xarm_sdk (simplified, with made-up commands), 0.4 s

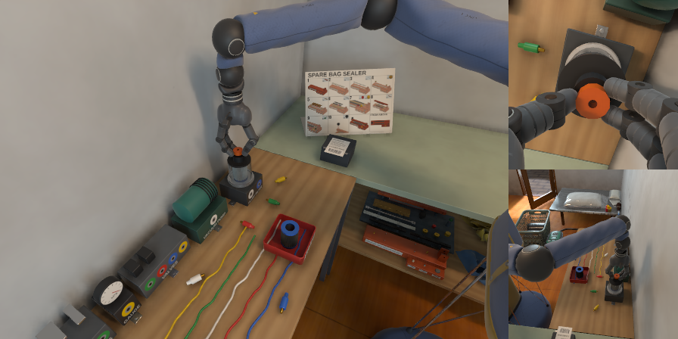R 885 -25 200, 0 0 -100, 96 29 0, 22, tips 0 -26 176, 15 20 178, -15 19 178. Camera 398 528 725, 46 -61 -64, -82 -58 -5
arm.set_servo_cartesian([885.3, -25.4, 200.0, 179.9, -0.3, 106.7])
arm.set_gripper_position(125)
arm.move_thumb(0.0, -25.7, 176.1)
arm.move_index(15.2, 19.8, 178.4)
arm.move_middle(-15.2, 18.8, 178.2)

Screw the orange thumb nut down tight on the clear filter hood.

arm.set_servo_cartesian([885.0, -24.7, 200.5, 180.3, -0.2, 92.9])
arm.set_gripper_position(151)
arm.move_thumb(0.0, -28.4, 176.3)
arm.move_index(15.2, 23.2, 178.3)
arm.move_middle(-15.2, 21.8, 178.2)
